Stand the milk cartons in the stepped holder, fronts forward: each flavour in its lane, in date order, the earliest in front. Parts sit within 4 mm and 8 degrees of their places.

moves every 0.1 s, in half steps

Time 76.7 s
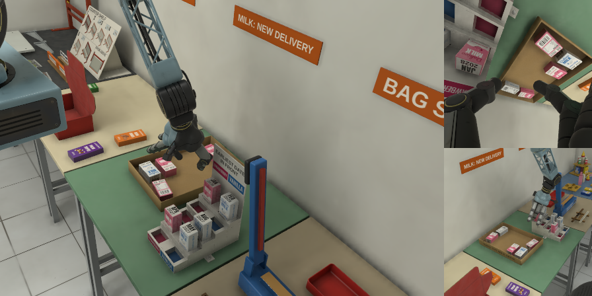C535 R488681495511594534411495544056t500459676i530624658m500538678r470622659e424526518

R460518558490462508500
R464518558488462506500e466504506
R466520562488464504500
R466522564488464504500
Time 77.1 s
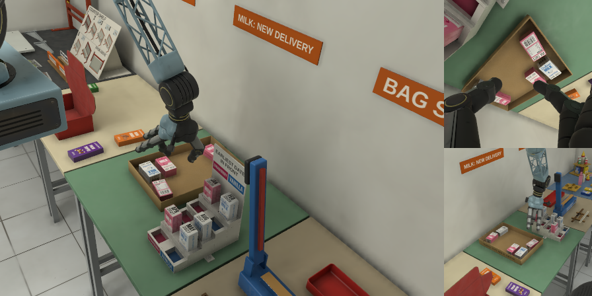C535 R480685508498596527402493519056t500459676i530624657m500538678r470622659e417527519

R470522564488464504500
R474524562488464504500
R474524564488464502500e470524506
R472526566488464500500e460536508
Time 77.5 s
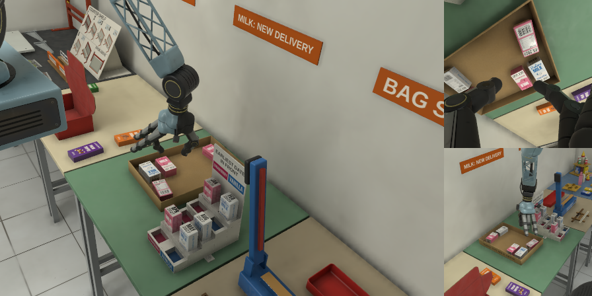C535 R474690519491598518400491496056t500459676i530625657m500538678r470622659e411530520

R474528564488464500500
R474532562488464500500
R476534562488464498500
R476536562490464498500
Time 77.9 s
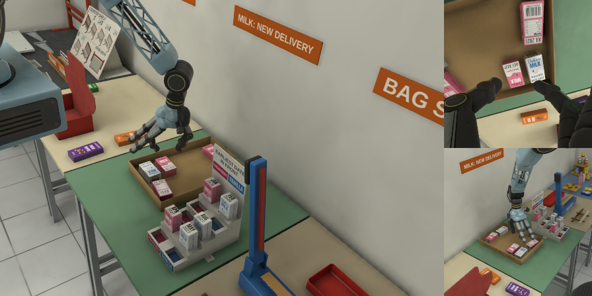C535 R469696532487599506405489470056t500459676i530625657m500538678r470622659e404539521

R476542560490466498500
R480548554490468496500
R484554540492474496500
R490552524496482498500
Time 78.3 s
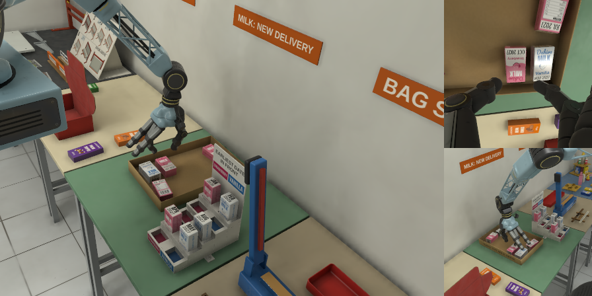C535 R464707545489599493416487447056t500459676i530625657m500538678r470622659e398553521

R496532510
R500510502
hold
hold
